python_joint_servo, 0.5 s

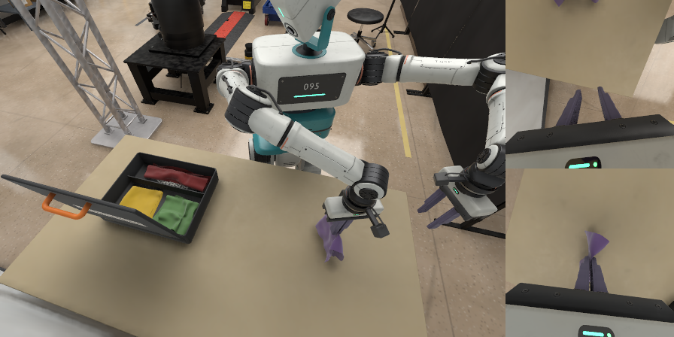R joints 110 -3 -119 66 -58 73 59, 504 31 128, -1 0 -100, -1 -100 0, 4. L joints 114 49 -116 90 105 -82 -53, 505 303 152, 0 0 -100, -100 -1 0, 40. Torso joints 394. Base. Camera 746 -230 780, -61 4 -79, 10 99 -2
right.servo_j([1.922, -0.052, -2.083, 1.160, -1.006, 1.276, 1.037])
right.gripper.move(0.004)
left.servo_j([1.981, 0.852, -2.033, 1.566, 1.836, -1.431, -0.929])
left.gripper.move(0.040)
torso.move(0.394)
base.move(0.000, 0.000, 0.000)

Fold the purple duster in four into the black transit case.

right.servo_j([1.937, -0.045, -2.075, 1.166, -0.999, 1.292, 1.035])
right.gripper.move(0.000)
